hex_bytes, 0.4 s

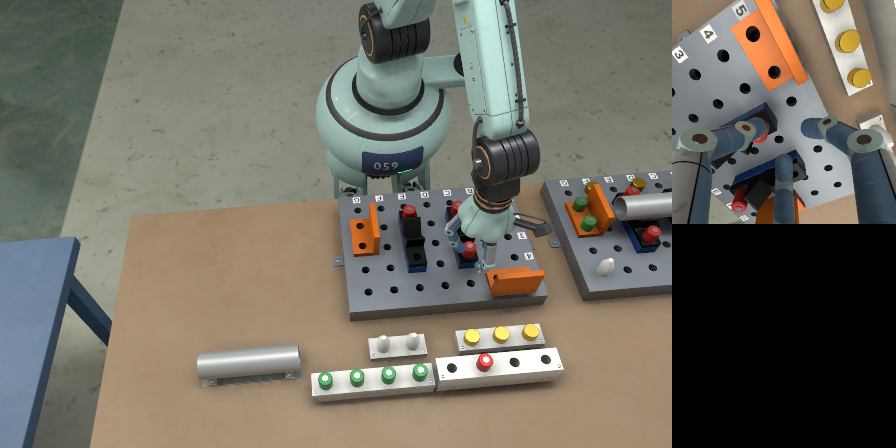R 231 828 535, 2 100 0, -81 1 -59, 37, tips 0 -27 147, 23 14 146, -23 13 146. Base. Camera 961, -2 81 59, 100 3 0

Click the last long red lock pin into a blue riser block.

B95AA77E67E87FC7FFBC4800800800800800800800800800800800800
